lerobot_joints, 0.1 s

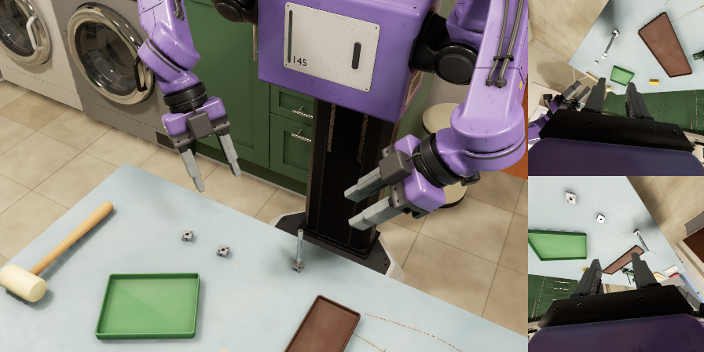R joints 150 17 33 108 0 -40 -16, 493 -26 183, 16 46 -87, -81 56 15, 54. L joints 168 7 -12 113 61 -69 -72, 481 216 224, 19 -61 -77, 82 53 -21, 37. Torso joints 670. Camera 993 356 764, -63 -37 -68, -50 86 0
{"right_j1.pos": 150.2, "right_j2.pos": 16.9, "right_j3.pos": 33.1, "right_j4.pos": 108.0, "right_j5.pos": -0.5, "right_j6.pos": -39.9, "right_j7.pos": -16.2, "right_grip.pos": 57, "left_j1.pos": 167.7, "left_j2.pos": 7.2, "left_j3.pos": -12.2, "left_j4.pos": 112.9, "left_j5.pos": 61.4, "left_j6.pos": -68.8, "left_j7.pos": -72.1, "left_grip.pos": 39, "t1.pos": 670.2}

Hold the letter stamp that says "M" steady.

{"right_j1.pos": 142.8, "right_j2.pos": 19.0, "right_j3.pos": 37.9, "right_j4.pos": 109.7, "right_j5.pos": -5.5, "right_j6.pos": -31.5, "right_j7.pos": -26.9, "right_grip.pos": 53, "left_j1.pos": 164.2, "left_j2.pos": 13.2, "left_j3.pos": -9.7, "left_j4.pos": 113.3, "left_j5.pos": 63.0, "left_j6.pos": -68.6, "left_j7.pos": -85.3, "left_grip.pos": 34, "t1.pos": 670.3}
